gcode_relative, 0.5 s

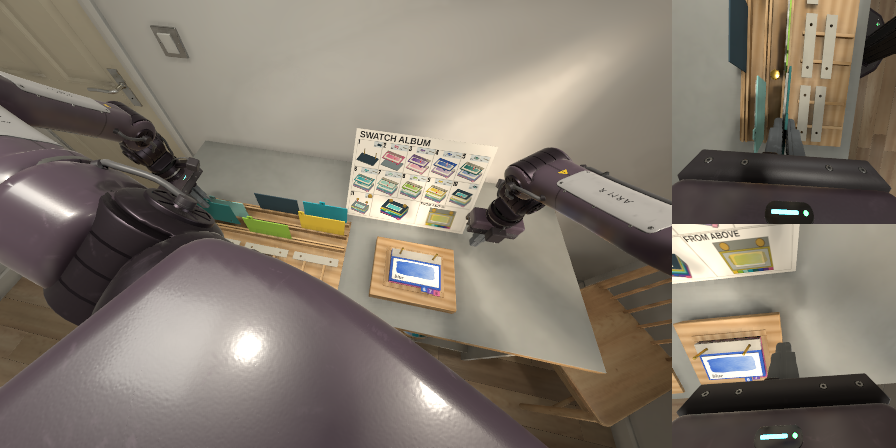R 595 -58 153, 1 0 -100, 45 -89 0, 0. L 207 626 168, 13 -22 -97, -90 -43 -2, 5. Base. Head 39 58. Camera 109 48 754, 41 33 -85, 62 -78 0

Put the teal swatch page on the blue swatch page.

T2 G91 G1 X25.9 Y-59.6 Z72.1 A4.2 B-12.6 C-7.2 S0.0
